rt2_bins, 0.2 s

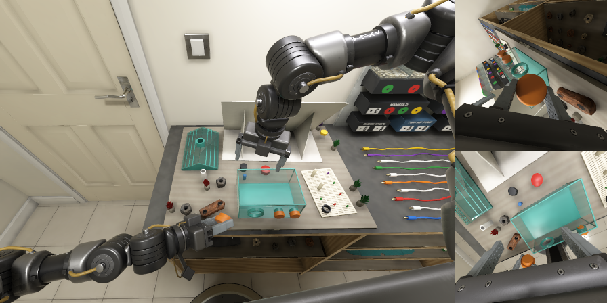R 459 -152 1025, 3 7 -100, -42 -90 -8, 110. L 343 -30 908, 34 -85 -41, 53 53 -66, 51. Base. Head -9 49. Camera 127 -11 1465, 65 -10 -75, -15 -99 0

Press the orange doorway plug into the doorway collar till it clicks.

0 141 119 128 117 131 171 0 115 94 121 89 168 167 158 128 128 128 128 128
